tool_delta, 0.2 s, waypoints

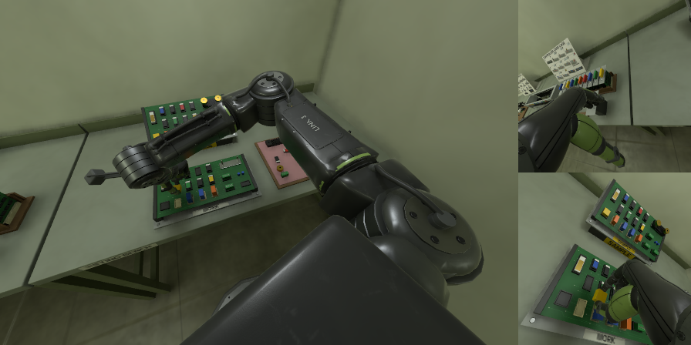R -255 442 305, 1 100 -3, -20 3 98, 9, tips 15 30 124, 15 62 125, 7 45 63, -10 43 56, -22 42 51. L -551 259 32, 1 100 0, 74 -1 -67, 96, tips 15 12 123, 21 -106 124, 4 -106 125, -13 -107 122, -28 -104 102. Base. Head -36 51. Camera 521, 0 77 63, 100 0 0

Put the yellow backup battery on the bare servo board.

R544480515500500487491t501511497i502490497m500500500r500500500l501499500 L500500500 B500500500
